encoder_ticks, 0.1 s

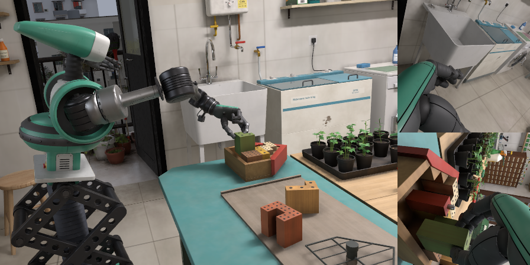R joints 115 22 -116 88 50 -100 55, 605 -207 919, -10 -78 -61, 99 -13 1, 24, tips 15 27 124, 24 65 125, 7 65 126, -10 43 56, -22 42 51. L joints 4 50 84 131 78 -102 79, 323 485 1175, 76 -47 -45, -50 -87 7, 96, tips 15 12 123, 21 -106 124, 4 -106 125, -13 -107 122, -28 -104 102. Torso joints 188. Base. Camera -53 -1352 1324, 38 88 -28, 90 -42 -8
3358,2299,726,3049,2622,912,2673,24,15,27,124,24,65,125,7,65,126,-10,43,56,-22,42,51,2099,2614,3001,3535,2931,884,2946,96,15,12,123,21,-106,124,4,-106,125,-13,-107,122,-28,-104,102,188,0,0,2048

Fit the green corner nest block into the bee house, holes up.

3361,2294,714,3049,2626,919,2683,9,17,44,119,23,57,123,6,56,122,-11,43,56,-22,42,51,2101,2619,3004,3532,2934,882,2949,96,15,12,123,21,-106,124,4,-106,125,-13,-107,122,-28,-104,102,186,0,0,2048
